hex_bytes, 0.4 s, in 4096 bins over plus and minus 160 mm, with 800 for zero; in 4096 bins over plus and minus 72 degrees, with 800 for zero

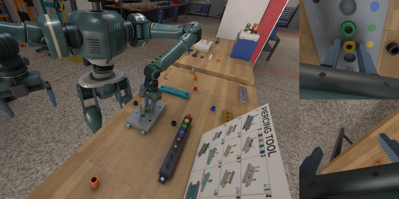R -373 343 370, -1 100 0, 84 1 54, 110. L 29 505 595, 0 100 0, -74 0 68, 33. Base. Camera 549, 4 61 79, 100 -6 0

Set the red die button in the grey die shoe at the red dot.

8008008008008008000007E87D274D80080080EB38800800800
